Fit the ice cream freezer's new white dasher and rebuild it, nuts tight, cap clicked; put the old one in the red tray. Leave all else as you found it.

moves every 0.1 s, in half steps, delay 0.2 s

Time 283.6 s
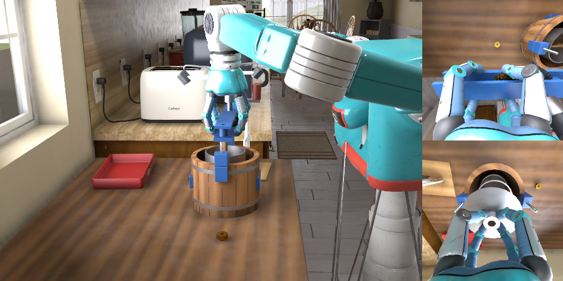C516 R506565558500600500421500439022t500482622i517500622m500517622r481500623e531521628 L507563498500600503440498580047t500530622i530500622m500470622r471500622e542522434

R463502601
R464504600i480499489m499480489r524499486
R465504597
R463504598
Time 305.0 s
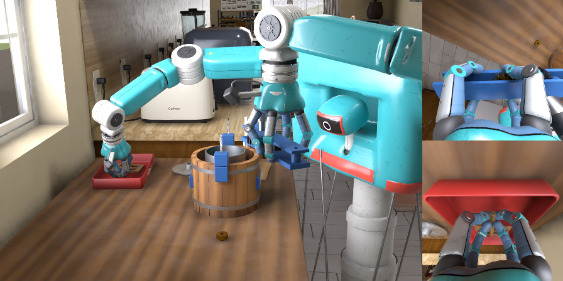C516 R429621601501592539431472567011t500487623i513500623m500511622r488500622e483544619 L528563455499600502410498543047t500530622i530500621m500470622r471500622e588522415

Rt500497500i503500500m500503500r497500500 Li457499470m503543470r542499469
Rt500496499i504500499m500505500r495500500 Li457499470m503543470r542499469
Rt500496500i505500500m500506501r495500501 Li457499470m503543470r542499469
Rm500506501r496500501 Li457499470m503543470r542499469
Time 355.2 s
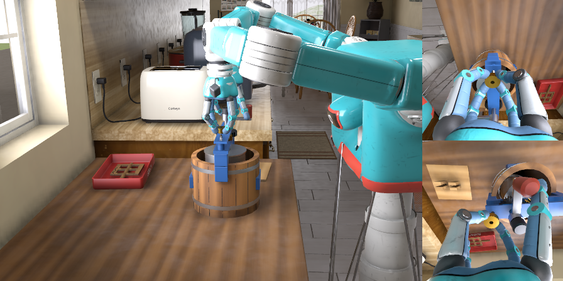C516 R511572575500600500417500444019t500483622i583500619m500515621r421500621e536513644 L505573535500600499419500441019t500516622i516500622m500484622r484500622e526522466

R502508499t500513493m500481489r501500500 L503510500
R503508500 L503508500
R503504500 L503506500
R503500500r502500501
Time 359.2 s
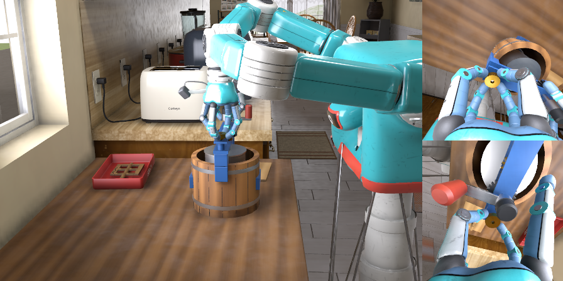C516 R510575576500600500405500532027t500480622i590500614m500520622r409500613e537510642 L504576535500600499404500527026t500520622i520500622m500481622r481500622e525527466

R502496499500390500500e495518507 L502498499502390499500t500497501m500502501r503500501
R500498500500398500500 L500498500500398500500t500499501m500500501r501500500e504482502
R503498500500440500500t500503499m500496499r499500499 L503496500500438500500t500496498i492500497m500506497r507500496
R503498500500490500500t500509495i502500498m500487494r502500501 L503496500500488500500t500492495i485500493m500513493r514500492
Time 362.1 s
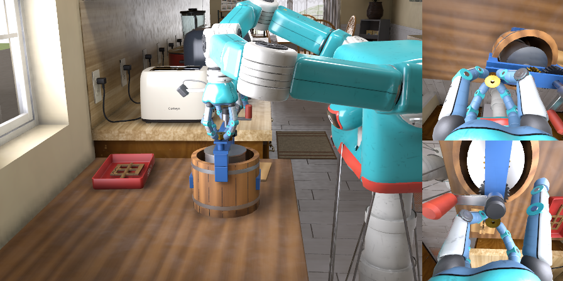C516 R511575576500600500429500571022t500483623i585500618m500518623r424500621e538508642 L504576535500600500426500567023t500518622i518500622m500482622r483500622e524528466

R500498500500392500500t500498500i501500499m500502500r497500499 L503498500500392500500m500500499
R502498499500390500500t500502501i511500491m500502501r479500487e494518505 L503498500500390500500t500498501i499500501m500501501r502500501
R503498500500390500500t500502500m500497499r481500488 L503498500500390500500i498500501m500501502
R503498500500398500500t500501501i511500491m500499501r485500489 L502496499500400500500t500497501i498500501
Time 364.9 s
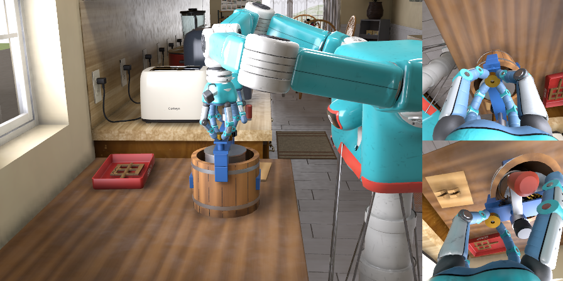C516 R511575576500600500403500476019t500484622i592500611m500517623r410500614e537513644 L504576535501600500404501472020t500516621i517500621m500484621r484500622e525525466

R503496500501610502500t500510495i495500504m500484492r502500501 L503494500500610500500
R503496500501610502500t500507497m500488495 L503494500501610502500t500490496i485500493m500515493r516500492
R503496500500610500500t500503499i501500499m500496498 L503494500500610503500t500497499i495500498m500505498r506500498
R503496500500594500500t500499500i503500497m500501500r497500498e508478494 L503494500498594501500t500501500i501500500m500499500r499500500
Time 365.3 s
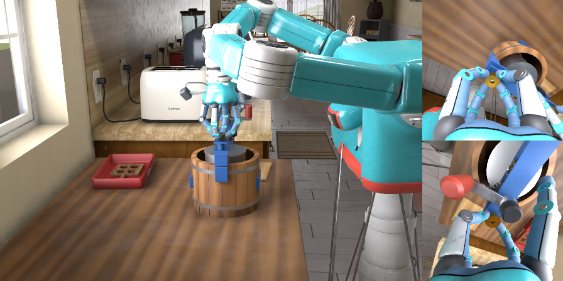C516 R511575576500600500417500556019t500484622i587500615m500517623r417500619e538509642 L504576535501600500414501551020t500516621i517500621m500484621r484500622e524528466

R503496500500516500500t500498500m500502500 L503496500500516500500t500502500i502500500m500498500r498500500
R503496500498434501500t500497500m500503500 L503496500500436500500t500502499i502500499
R503498500498398501500t500497500m500503500 L502496499500398500500
R503498500500392500500i501500500m500503500 L501498502500390500500
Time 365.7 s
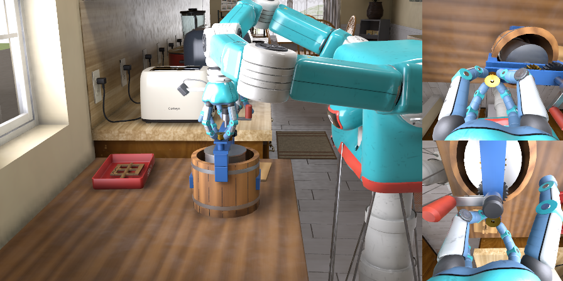C516 R511575576500600500433500574023t500482623i590500613m500519623r417500619e539507641 L504576535500600500429500571024t500519622i519500622m500482622r482500623e524529466

R502496499500390500500e494516502 L502498499500390500500
R502496499500390500500t500503500i506500496m500496500r487500490 L502498499500392500500t500500502i500500502m500501502r502500501
R501498502500392500500t500504499i504500497m500494498 L503496500501392502500t500499502i499500502m500502502e504480499
R501498502500400500500t500503500i504500497m500497500 L503496500501398502500m500502501
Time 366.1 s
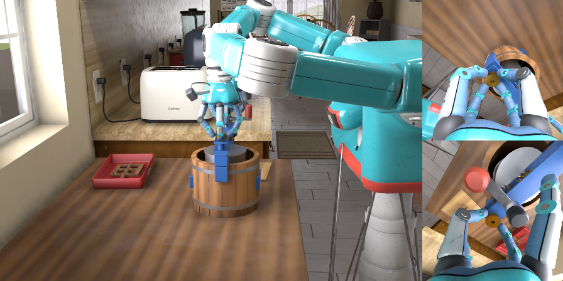C516 R511575576500600500400500490028t500480623i592500612m500521623r415500617e537512643 L504576535501600499401500486025t500520622i520500622m500481622r482500623e525526466

R503498500500438500500t500503499i501500499m500494498 L502498499500438500500m500501499
R503498498500488500500t500509495i498500502m500486493r501500500 L502498499500488500500t500495497i492500496m500509495r510500495
R502498499501544502500t500514492i495500504m500478487r505500504 L503498500500544500500t500491495i488500493m500514493r515500492
R503496500501586502500t500514492i495500504r505500504e506480495 L503496500500586500500t500494497i491500496m500510496r512500495
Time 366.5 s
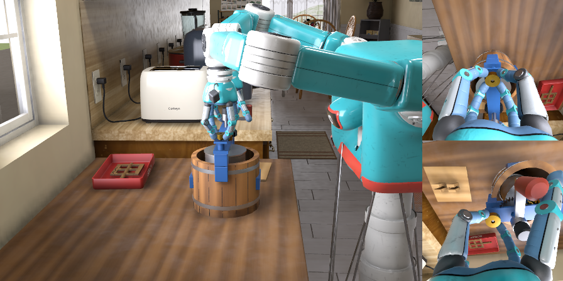C516 R511575576500600500416500446022t500483622i596500609m500518623r405500609e536515644 L504576535500600499418500442024t500519623i519500623m500482623r482500624e525524466

R504496499500604500500i495500504m500479488r505500504 L503494500500604500500t500493497i490500496m500512495r513500494
R503496500500608500500i495500504r505500504 L503496500500608500500t500492496i488500494m500514493r515500492
R503494500500608500500i495500504r506500504e508478494 L503496500500608500500t500491495i486500493m500516492r517500491
R503494500500606500500i494500504r506500504 L502494499498606501500
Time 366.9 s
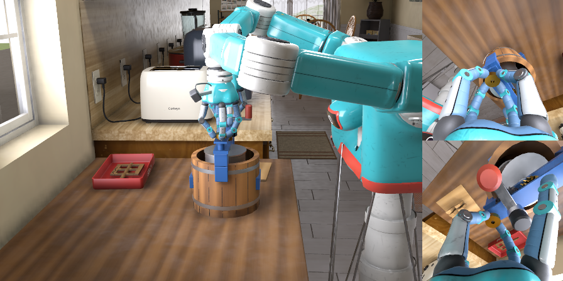C516 R511575576500600500400500507019t500485621i590500613m500517622r410500614e537513643 L504576535500600500400500502021t500517622i518500622m500483622r484500623e525526466

R503494500498594501500i497500502r506500504 L502494499498594501500t500491496
R503494500498574501500i498500501r506500503 L503494500500574500500
R503496500500542500500t500514493i497500502 L502494499500542500500t500490495i484500492m500518490r518500490
Lt500491496i487500494m500515492r516500492
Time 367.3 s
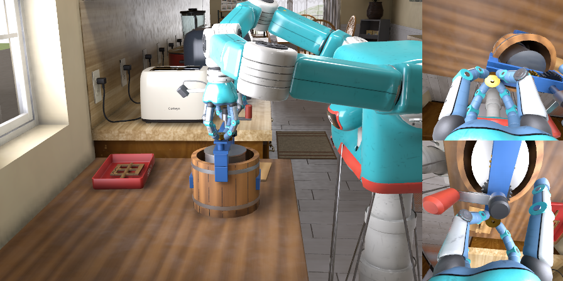C516 R511575576500600499436500577019t500484622i585500618m500516622r418500619e538508642 L504576535500600499432501573020t500517622i517500622m500484622r484500623e524529466

Ri497500502r504500502 L501494502501502502500i486500493m500516492r517500491
Rt500514492i499500500r504500502 Lt500489494i483500491m500519490r520500489
Rt500511494m500484492r503500501 Lt500491496i486500493m500515492r516500492
R503496500500502500500t500504499m500494498r499500499 L500494500500502500500t500497499i495500498m500505498r506500498
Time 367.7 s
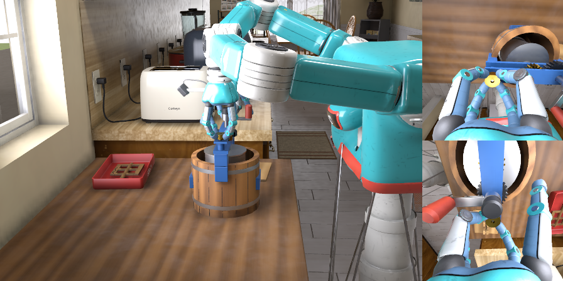C516 R511575576500600500440500580019t500485622i582500620m500516622r423500621e539508642 L504576535500600500437500578020t500517622i517500622m500484622r484500623e524529466

R502496499501498502500t500499500m500501500r497500499 L500494500500498500500t500501500i501500500m500499500r499500500
R502496499501470502500t500498500i500500501m500502500r497500499e499500498 L501496502500470500500t500502500i502500500m500498500r498500500
R503496500500438500500t500497499m500503499 L503496500500438500500t500503500i503500500m500497500r497500500
R503498500500414500500i500500501 L503496500500412500500t500503500
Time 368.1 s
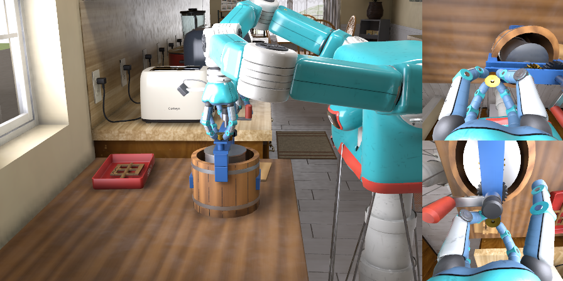C516 R511575576500600500438500578022t500483623i582500619m500518623r421500620e538508642 L504576535500600500434500575023t500518622i518500622m500482623r482500623e524529466

R503498500500400500500t500498500e494518505 L503498500500398500500t500502500m500498500r497500500
R502498499500392500500 L502498499500392500500t500502500i502500500m500497500r497500499
R502498499500392500500t500501501i514500489m500499501r483500488 L502498499500392500500t500498501i498500501m500503501r503500500
R501498502500392500500t500502501e493518501 L503498500500392500500t500497501i497500501
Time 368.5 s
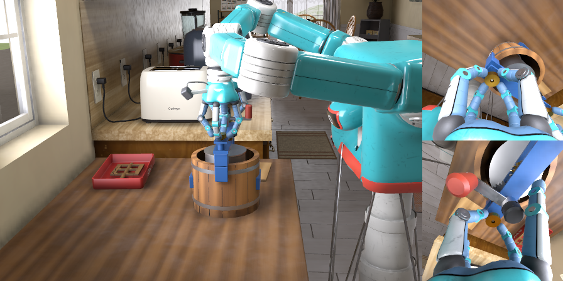C516 R511575575500600500401500511027t500480622i581500620m500520622r421500620e537512643 L504576535500600500400500506029t500521622i521500622m500479623r479500623e525526466

R503496500500398500500t500503501m500498501 L503498500500398500500m500504500
R503496500500438500500t500500501m500497501 L502496499500438500500t500498499i497500499m500504498r503500498
R502498499500488500500t500504498m500494498r498500499 L502498499500488500500t500493497i490500495m500511495r511500495
R502498499500544500500t500511495i501500499m500484493r503500503 L503498500500544500500t500489494i484500491m500516491r517500491
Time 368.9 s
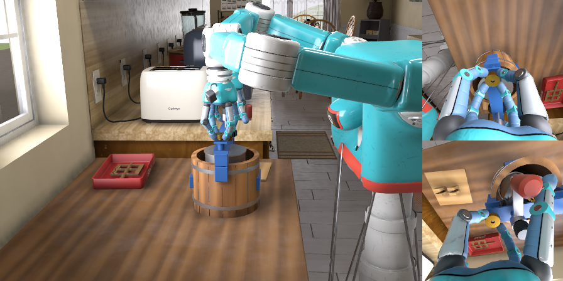C516 R511575576500600500414500448024t500482623i592500612m500519623r405500610e536515644 L504576535500600500417500444024t500519623i519500623m500482624r481500624e525524466

R502498499500586500500t500517491i498500501m500478487r505500504 L503496500500586500500t500489495m500517492
R503496500500604500500i496500503r505500504e508478497 L503496500500604500500i485500493m500516492r516500492
R503496500500608500500i496500503r505500504 L503494500500608500500t500490495i485500493m500516492r517500492
R503496500500608500500t500514493i497500502m500481490r505500504 L503494500501608502500t500489495i484500492m500517491r517500491
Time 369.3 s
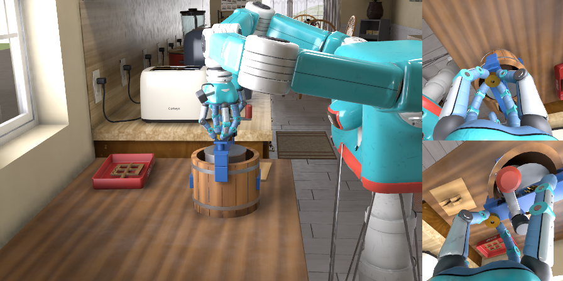C516 R511575575500600500401500487019t500484622i590500614m500516622r408500612e536514644 L504576535501600500402501482020t500517622i517500622m500484622r484500622e525525466

R503496500500610500500t500510495i499500500m500485493r504500503e508476491 L503496500498610501500t500492496i488500494m500513494r513500494
R503496500500610500500t500504499i502500499m500495498r500500499 L502496499498610501500t500497499i496500498m500505498r504500498
R503496500501594502500t500499500m500501500r497500497 L502494499500594500500t500501500i501500500m500499500r499500500
R503496500500516500500t500498500m500502500r496500497 L501496502500516500500t500502500i502500500m500498500r498500500
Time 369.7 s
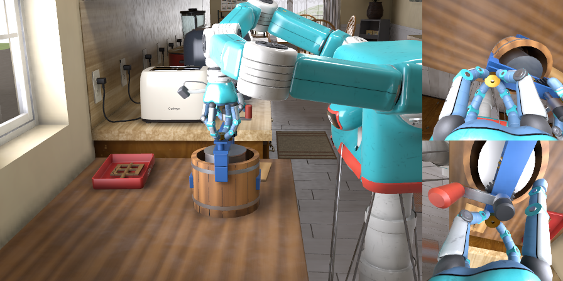C516 R511575575500600500430500572020t500484623i583500619m500517623r413500616e538508642 L504576535500600499427500568021t500517622i517500622m500483623r483500623e524529466

R503496500500434500500t500497499m500503499 L501496502500434500500t500503500i503500500m500497500r497500500
R503498500500398500500t500497499m500502499e494516505 L503496500500398500500
R503498500500392500500t500497500i502500498 L502496499501392502500
R502496499500390500500t500497501i506500496m500502501r498500498 L502498499501392502500t500501500m500498500r498500500
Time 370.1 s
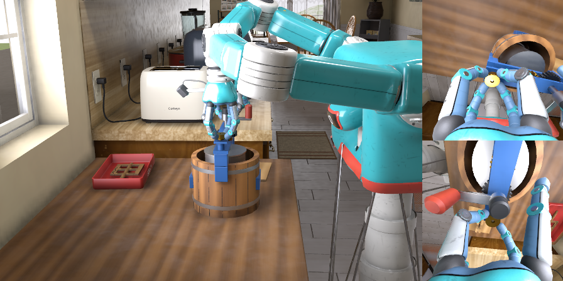C516 R511575576500600500419500559025t500481622i586500617m500520622r409500613e538509642 L504576535500600499417501555026t500520623i520500622m500481623r481500623e524528466

R501498502500390500500t500502501i511500491m500498501r495500496 L503498500500390500500t500497500i498500500m500503500r503500500
R501498502500392500500t500504501m500497501e495518507 L503498500502390499500t500496500i497500500r504500500
R503498500500400500500t500504500m500496500 L503498500502398499500i497500500
R503498498500438500500t500503499i504500496m500496499 L502496499500438500500t500499500i499500500r502500499
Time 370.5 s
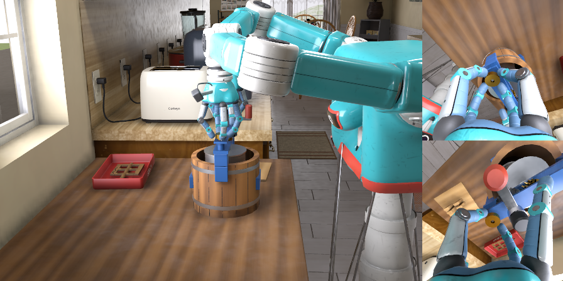C516 R511575576500600500405500470026t500481623i592500612m500520623r404500609e536514644 L504576535500600500406500466025t500519623i520500622m500481623r481500623e525525466

R502498499500488500500t500508496i501500499m500488494r502500502 L503498500500488500500t500494497i491500496m500511495r510500495
R501496502500544500500t500513492i497500502m500480489r505500504 L503498500500544500500t500487493i482500490m500519489r519500489
R502496499500586500500t500514492i495500504r507500505e506480495 L502496499500586500500t500484491i478500487m500523486r522500487
R503496500501604502500t500514492i495500504m500480488r506500505 L503496500498604501500i480500489m500521488
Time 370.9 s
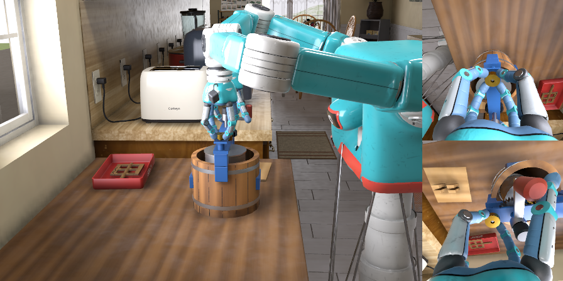C516 R511575576500600500412500452021t500483623i593500611m500517622r404500609e536516644 L504576535500600500415500447022t500518623i518500622m500483623r483500622e525525466

R503494500501608502500i497500502m500479488r505500504 L503494500498608501500t500491496i487500494m500514493r513500494
R503494500500610500500t500514492i498500501r506500504 L502494499500610500500
R503494500500610500500t500511495m500483492r504500502e508478494 L502494499500610500500t500493497i490500496m500511495r510500496
R503494500500608500500t500504499i501500500m500494498r499500499 L502496499500610500500t500497498i496500498m500504498r504500498
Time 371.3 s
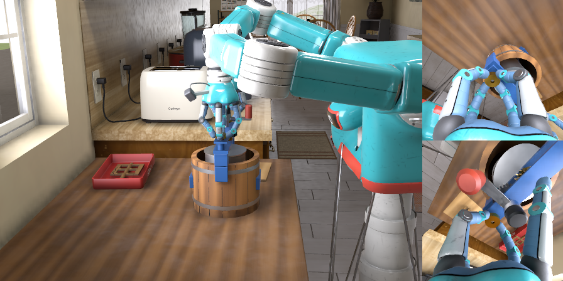C516 R511575575500600500407500538019t500484622i586500617m500517622r412500616e537511642 L504576535501600500406501533020t500517622i517500622m500484622r484500622e525528466

R503496500498594501500t500499500i502500499m500501500r495500497 L503496500498594501500t500501500i501500500m500499500r500500499
R503496500498518501500t500498500m500502500r496500498 L501496502500516500500t500502500i502500500m500498500r499500500
R503496500500434500500t500497499m500503499r498500499e497508502 L503496500501434502500t500502500i503500500m500498500r498500500
R503498500500398500500 L502496499501398502500
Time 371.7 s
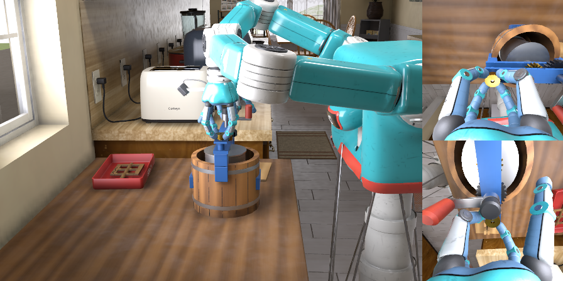C516 R510575575500600500444500583023t500482623i587500616m500518623r411500614e538508642 L504576535500600499439501580023t500518622i518500622m500482623r482500622e524529466

R503498500500392500500t500498500i501500500r499500499 L503496500500392500500r499500499
R503498500500390500500t500498501i504500497m500502501r497500498 L501498502502390499500i499500499
R502498499500390500500t500502501i509500493m500498501r494500495e494516502 L501498502500390500500t500498501i499500501m500503501r502500501e503484500
R502498499500392500500t500503501 L502498499500392500500t500497501i498500502
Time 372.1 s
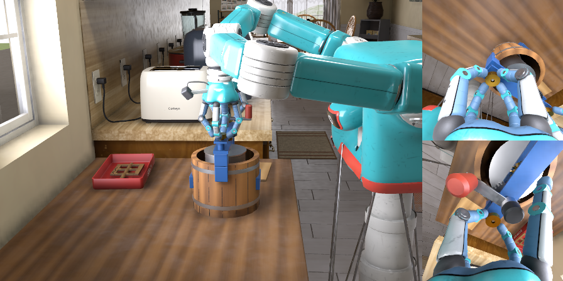C516 R511575576500600500402500522027t500480622i588500616m500521622r410500614e537511643 L504576535500600500401500517026t500520622i520500622m500481622r481500622e525528466

R503496500500398500500m500496500 L502496499500400500500
R501498502500438500500t500502499i503500497m500496499 L503498500500438500500t500499500i501500500m500502499r499500500
R502498499501488502500t500508496i500500499m500487494r501500501 L503498500500488500500t500494497i492500496m500510495r508500496
R502496499501544502500t500514492i497500502m500480489r504500503 L503496500500544500500t500489494i485500492m500517491r516500492
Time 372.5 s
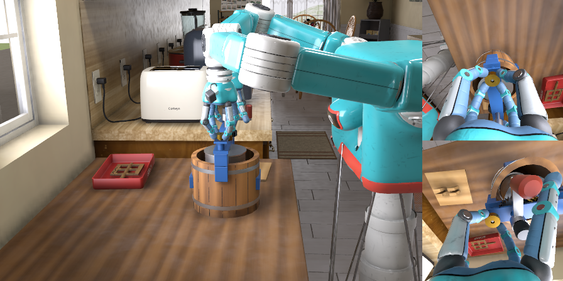C516 R511575576500600500414500448024t500482623i594500610m500519623r405500609e536515644 L504576535500600500417500445023t500518623i519500624m500482624r482500623e525525466

R503496500500586500500t500516491i496500504m500478487r507500505e505484496 L502496499500586500500t500488494i484500492m500517491r516500492
R503496500500604500500i496500503 L502496499500604500500t500488494i484500492m500518490r516500492
R503494500500608500500i497500502m500479488r505500504e508476494 L502496499500608500500t500487493i483500491m500520489r517500491
R503494500500610500500i496500502r506500504 L502496499500608500500
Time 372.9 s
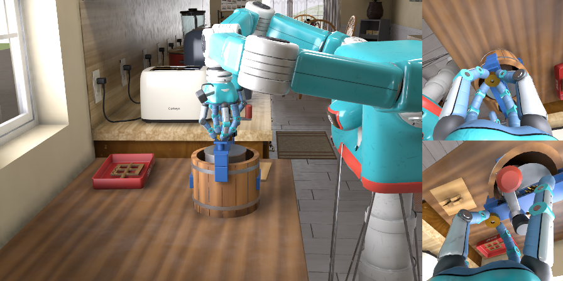C516 R511575576500600500400500496019t500484622i589500615m500517622r411500614e537513643 L504576535501600500400501492019t500516622i517500622m500484623r485500622e525526466

R503494500498606501500i496500503 L502494499498606501500t500488493i484500491m500519489
R503494500500592500500i495500503r506500504 L502494499500594503500r516500491
R503494500500574500500i495500503r506500503e507480492 L502496499501574502500
R504494499501544502500i498500501r506500503 L502494499500542500500m500520489r517500490
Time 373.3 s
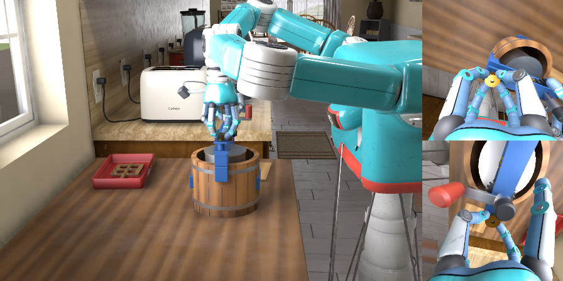C516 R511575576500600500421500562019t500484622i585500617m500517622r416500617e538510642 L504576535500600499419501558019t500516622i517500622m500484622r485500622e524528466

Ri498500501 Lt500486493i482500490m500521488r519500489
R503496500i498500501r504500502 Lt500486492m500522487r520500488
Li481500489
Rt500511495m500484492 Lt500489494i486500493m500517491r515500492
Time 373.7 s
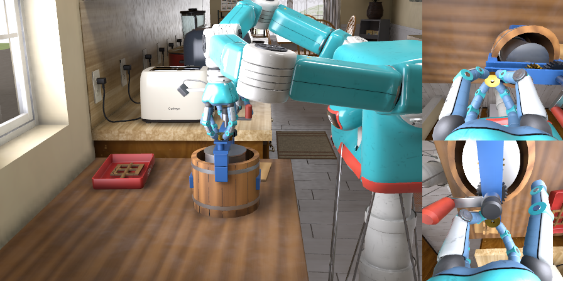C516 R510575576500600500441500581019t500484622i580500620m500517622r423500621e539507641 L504576535500600500437500578019t500516622i517500622m500484622r485500622e524529466

R503494500500500500500t500504499i501500500m500494498r499500500 L500494500500502500500t500496499i495500498m500506498r505500498
R504494499500498500500t500499500i501500499m500501500r498500499 L500494500500498500500t500501500i501500500m500499500r499500500
R504496499500472500500t500498500m500502500 L500496500501470502500t500502500i502500500m500498500r498500500
R502496499500438500500t500497499m500503499 L500496500501436502500t500503500i503500500m500497500r497500500
R500498500500412500500 L501496502500412500500t500503500i503500500
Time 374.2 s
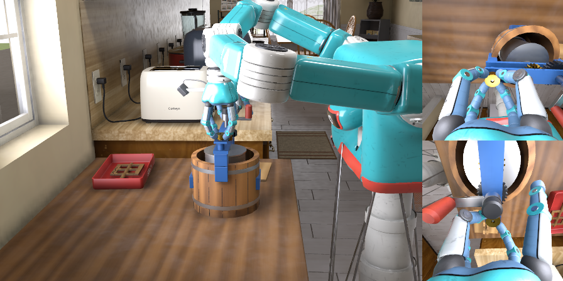C516 R511575575500600500438500579023t500483623i580500620m500519623r422500621e539507641 L504576535500600500435500576022t500517623i518500622m500482623r483500622e524529466

R503498500500398500500t500498500i501500500 L501496502500398500500
R503498500500392500500t500498501i507500496m500502501r492500495e494518505 L503498500500392500500i500500499m500499499
R503498500500392500500t500501501i515500489m500498501r482500488 L503498498500390500500t500497501i498500501m500503500r502500501
R502498499500392500500t500503501 L502498499500390500500r503500501
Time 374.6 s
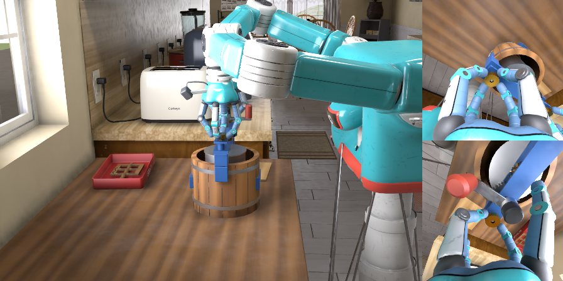C516 R511575575500600500401500511028t500480622i582500619m500521622r421500620e537512643 L504576535500600500400500507027t500521623i521500622m500480623r480500622e525527466

R500498500500398500500i510500492m500496500 L501498502500400500500t500497500i498500501
R501498502500438500500t500502499m500497499 L503496500500438500500t500497498i498500499m500504498r503500498
R503498500500488500500t500507496i499500501m500489495r501500500 L503496500500488500500t500492496i489500495m500512494r511500494
R502496499500544500500t500513493i496500504m500481490r504500503e503486495 L503498500500544500500t500491495i487500493m500514493r513500493
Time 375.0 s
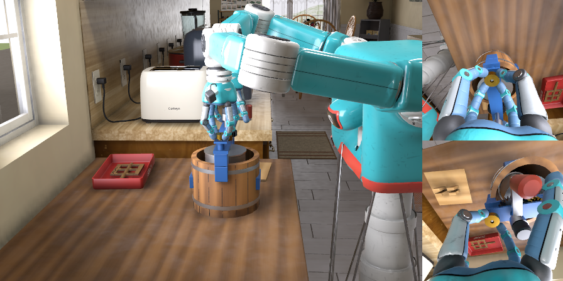C516 R511575575500600500414500448024t500481623i595500609m500519623r405500609e536516644 L504576535500600499417500444023t500518623i519500623m500482623r483500623e525525466

R502496499500586500500t500516492i495500504m500477487r505500504 L503496500500586500500t500490495i487500493m500514492r513500493
R503496500500604500500i495500504m500479488r505500504 L502496499500604500500i486500493m500515492
R503496500500608500500i495500504m500479488r505500504e508476494 L502496499500608500500r513500494
R503494500500610500500t500510495i495500504m500485493r505500504 L502494499500610500500
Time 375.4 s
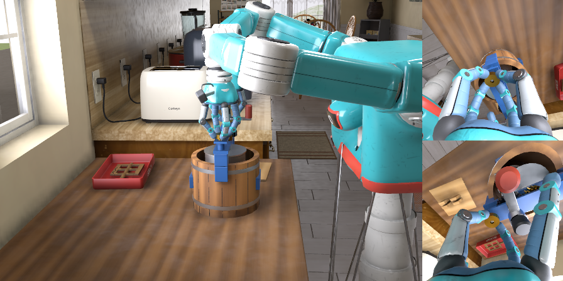C516 R511575575500600500401500486020t500483622i592500612m500516622r408500612e536514643 L504576535500600499402500482019t500516622i517500622m500484622r484500622e525526466

R503494500500610500500t500508496i496500503m500488494 L502494499500610500500t500492496i489500495m500512494r511500495
R503496500500610500500t500503499i500500499m500495498r499500499 L502496499500610500500t500497499i496500499m500504498r504500498
R503496500501594502500t500499500i503500497m500500499r497500498 L502496499500594503500t500501500i501500500m500499500r499500500
R504496499500516500500t500498500i504500497m500502500e502492496 L500496500500518503500t500502500i502500500m500498500r498500500
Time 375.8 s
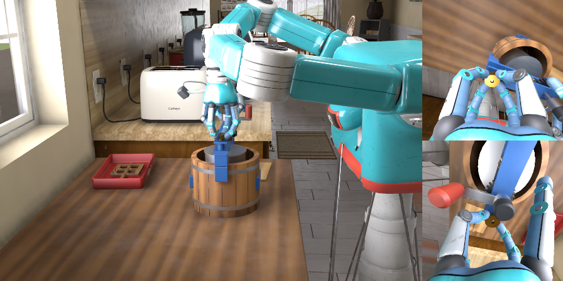C516 R510575575500600500423500564021t500483622i587500616m500517622r413500616e538510642 L504576535501600500420501560020t500516622i517500622m500483622r484500622e524529466

R504496499500434500500t500497499m500502499 L500496500500434500500t500503500i503500500m500497500r497500500
R503496500500398500500m500501499 L503496500502398499500i503500500
R501498502500392500500 L503496500500392500500t500502500i501500500
R500498500500392500500m500501500e494518505 L503498500500390500500
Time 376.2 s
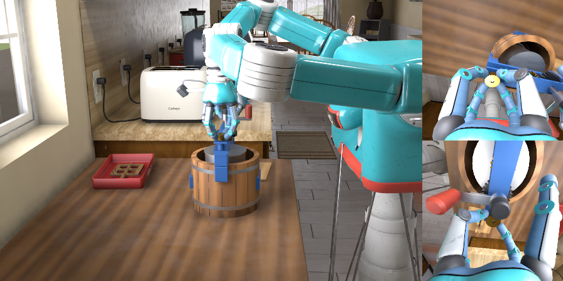C516 R511575575500600500419500559026t500481622i591500613m500520622r410500614e538508642 L504576535500600500417500555025t500519622i519500622m500480622r481500622e524529466

R502498499500390500500t500502501i506500495m500498501r494500495 L503498500500390500500t500497501i498500501m500502501r502500501
R502498499500390500500 L502496499500390500500m500503501r503500501
R503498500500400500500t500503501m500497501 L500496500500398500500i497500501m500504501
R503498500500440500500t500501500m500498500 L503498500500440500500t500497498i496500498m500504498r504500498
